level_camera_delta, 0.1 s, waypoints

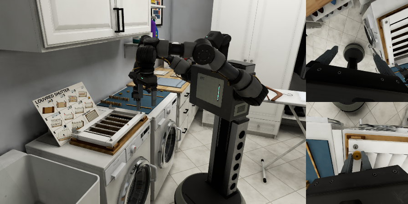R -101 586 1380, 0 100 0, -10 0 -100, 25. L -28 357 942, 0 100 0, -52 0 85, 110. Base. Camera 692, 0 37 93, 100 0 0

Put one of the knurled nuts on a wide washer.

R512504499500502500492 L500500501 B500500500
